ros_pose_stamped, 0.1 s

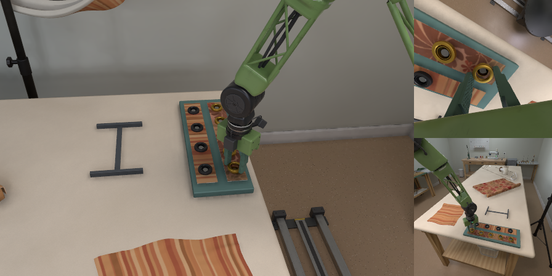R 698 -19 41, 0 0 -100, -98 20 0, 40. Base. Camera 419 741 784, 34 -70 -62, -88 -47 4
pose: {position: {x: 0.6983, y: -0.0191, z: 0.0411}, orientation: {x: 0.633, y: -0.774, z: 0.000, w: 0.001}}
gripper: {position: 0.0404}
base: {forward: 0.0000, left: 0.0000, turn_left: 0.000}

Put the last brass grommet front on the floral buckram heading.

pose: {position: {x: 0.6983, y: -0.0191, z: 0.0349}, orientation: {x: 0.633, y: -0.774, z: 0.000, w: 0.001}}
gripper: {position: 0.0327}
base: {forward: 0.0001, left: -0.0002, turn_left: 0.000}
